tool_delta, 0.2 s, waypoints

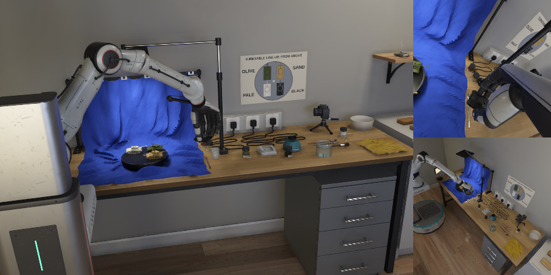R -49 613 1687, 0 100 0, 34 0 94, 40, tips 21 36 176, 30 98 178, 6 98 177, -17 96 172, -39 97 155. Base. Camera 757, -2 35 94, 100 4 0

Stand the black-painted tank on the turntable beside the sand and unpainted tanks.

R499500500500500500486t499510498i500493499m500498499r500499500l500500500 B498543501
